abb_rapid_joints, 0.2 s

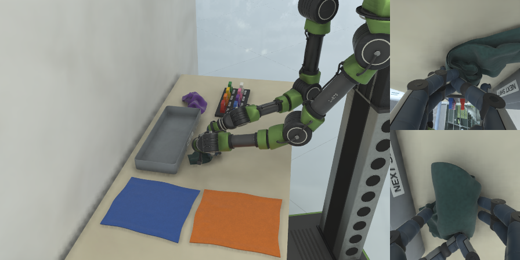R joints -15 -6 93 -45 -40 -125, 541 -179 36, 32 -10 -94, -90 28 -34, 67, tips 0 -43 146, 12 41 147, -12 42 146. L joints -22 24 52 -126 46 -19, 547 -138 50, -32 -58 -75, 88 -48 0, 0, tips 0 3 145, 12 -3 147, -12 -3 146. Torso joints 718. Base. Camera 718 1218 1080, -7 -83 -55, -99 11 -4
T_ROB_R: MoveAbsJ [-14.6,-6.5,92.8,-45.2,-40.2,-125.0], vmax, fine, tool0;
T_ROB_R: g_MoveTo 67.4;
T_ROB_R: Set_thumb [0.0,-42.9,145.7];
T_ROB_R: Set_index [11.5,41.4,146.6];
T_ROB_R: Set_middle [-11.5,41.8,146.4];
T_ROB_L: MoveAbsJ [-22.3,24.1,52.5,-125.9,45.6,-19.4], vmax, fine, tool0;
T_ROB_L: g_MoveTo 0.0;
T_ROB_L: Set_thumb [0.0,2.6,144.8];
T_ROB_L: Set_index [11.5,-3.0,146.8];
T_ROB_L: Set_middle [-11.5,-3.4,146.5];
Set_torso [717.9];
Set_base [0.0,0.0,0.0];

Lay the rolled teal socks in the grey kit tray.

T_ROB_R: MoveAbsJ [-15.0,-6.4,92.2,-46.7,-40.1,-123.4], vmax, fine, tool0;
T_ROB_R: g_MoveTo 67.8;
T_ROB_R: Set_thumb [0.0,-43.2,145.7];
T_ROB_R: Set_index [11.5,41.7,146.6];
T_ROB_R: Set_middle [-11.5,42.2,146.4];
T_ROB_L: Set_thumb [0.0,-4.9,141.4];
T_ROB_L: Set_index [11.5,3.9,143.8];
T_ROB_L: Set_middle [-11.5,2.9,143.8];
